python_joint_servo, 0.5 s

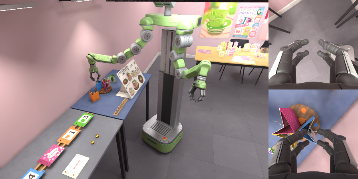R joints 41 40 8 56 132 131 126, 506 -565 149, -1 0 -100, 83 -56 -1, 24, tips 18 -22 146, 18 18 146, -18 18 146, -18 -20 146. L joints 62 -27 53 104 139 152 147, 319 462 234, 41 5 -91, -13 -98 -11, 25, tips 18 21 147, 18 -20 146, -18 -20 146, -18 20 146. Torso joints 832. Base. Camera 1331 814 952, -61 -59 -53, -68 74 -4
right.servo_j([0.710, 0.704, 0.132, 0.973, 2.301, 2.290, 2.191])
right.gripper.move(0.024)
right.move_thumb(0.018, -0.022, 0.146)
right.move_index(0.018, 0.018, 0.146)
right.move_middle(-0.018, 0.018, 0.146)
right.move_ring(-0.018, -0.020, 0.146)
left.servo_j([1.085, -0.467, 0.924, 1.815, 2.420, 2.651, 2.572])
left.gripper.move(0.025)
left.move_thumb(0.018, 0.021, 0.147)
left.move_index(0.018, -0.020, 0.146)
left.move_middle(-0.018, -0.020, 0.146)
left.move_ring(-0.018, 0.020, 0.146)
torso.move(0.832)
base.move(0.000, 0.000, 0.000)

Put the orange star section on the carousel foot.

right.servo_j([0.617, 0.475, 0.447, 1.206, 2.032, 2.643, 1.871])
right.move_thumb(0.018, -0.020, 0.146)
right.move_index(0.018, 0.020, 0.147)
right.move_middle(-0.018, 0.020, 0.147)
right.move_ring(-0.018, -0.021, 0.147)
left.servo_j([0.966, -0.205, 0.979, 1.528, 2.318, 2.637, 2.444])
left.gripper.move(0.011)
left.move_thumb(0.018, 0.012, 0.146)
left.move_index(0.018, -0.013, 0.145)
left.move_middle(-0.018, -0.012, 0.145)
left.move_ring(-0.018, 0.013, 0.145)
